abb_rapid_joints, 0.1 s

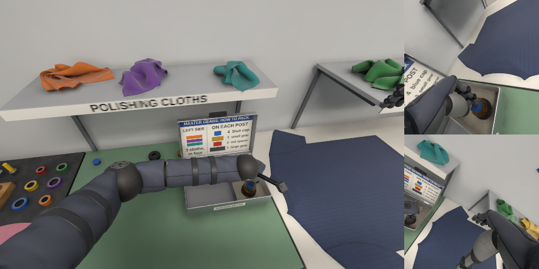R joints 28 90 8 113 90 -89 23, 427 -436 448, 0 0 -100, 100 0 0, 96, tips 15 -12 123, 21 106 124, 4 106 125, -13 107 122, -28 104 102. L joints 63 -3 -89 79 34 -62 55, 497 -193 92, 0 -1 -100, -81 59 -1, 0, tips 15 -50 121, 23 -45 123, 5 -48 123, -10 -43 56, -22 -42 51. Torso joints 760. Head 0 43. Camera 132 -1 677, 73 0 -68, 0 -100 0
T_ROB_R: MoveAbsJ [27.6,90.0,8.2,113.4,89.5,-89.0,23.4], vmax, fine, tool0;
T_ROB_R: g_MoveTo 96.0;
T_ROB_R: Set_thumb [14.9,-12.0,123.1];
T_ROB_R: Set_index [21.1,105.6,124.2];
T_ROB_R: Set_middle [3.9,106.3,125.3];
T_ROB_R: Set_ring [-12.5,106.7,121.6];
T_ROB_R: Set_little [-28.2,104.4,102.2];
T_ROB_L: MoveAbsJ [63.0,-3.0,-89.2,78.8,33.7,-62.3,54.8], vmax, fine, tool0;
T_ROB_L: g_MoveTo 0.0;
T_ROB_L: Set_thumb [14.7,-49.9,121.3];
T_ROB_L: Set_index [23.0,-45.4,123.4];
T_ROB_L: Set_middle [5.4,-48.3,123.3];
T_ROB_L: Set_ring [-9.9,-42.6,56.2];
T_ROB_L: Set_little [-22.3,-41.6,50.9];
Set_torso [760.0];
Set_head [0.0,43.0];

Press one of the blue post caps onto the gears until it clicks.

T_ROB_R: MoveAbsJ [27.8,89.5,8.4,113.4,89.3,-89.4,23.4], vmax, fine, tool0;
T_ROB_L: MoveAbsJ [63.5,-2.6,-88.8,79.9,34.2,-63.5,54.7], vmax, fine, tool0;
T_ROB_L: Set_thumb [20.8,-81.5,100.4];
T_ROB_L: Set_index [17.9,-30.5,114.9];
T_ROB_L: Set_middle [4.1,-31.1,112.1];
T_ROB_L: Set_ring [-10.0,-42.7,56.1];
T_ROB_L: Set_little [-21.8,-41.6,51.3];
